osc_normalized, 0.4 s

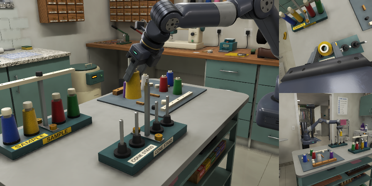R 470 559 1070, 55 -4 -83, -6 -100 0, 44. Base. Camera -32 1207 1274, 56 -77 -31, -81 -59 -1

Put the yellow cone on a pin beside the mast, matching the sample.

[-0.124, 0.073, -0.161, 0.001, 0.000, 0.033, 0.38, 0.000, 0.000, 0.000]
